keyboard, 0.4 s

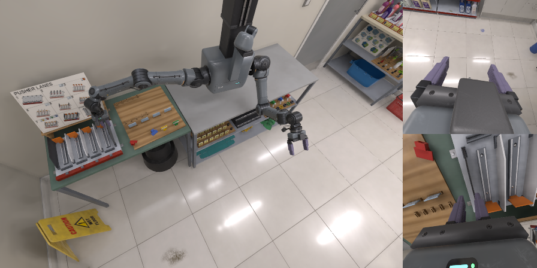R -616 1077 678, 0 100 -4, -91 -1 -40, 24. L 646 988 463, 26 62 -74, -94 0 -34, 94. Base. Camera 2075, 4 87 50, 100 -4 0

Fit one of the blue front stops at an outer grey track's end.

R> d27 r5 w2 k7 e14 l3
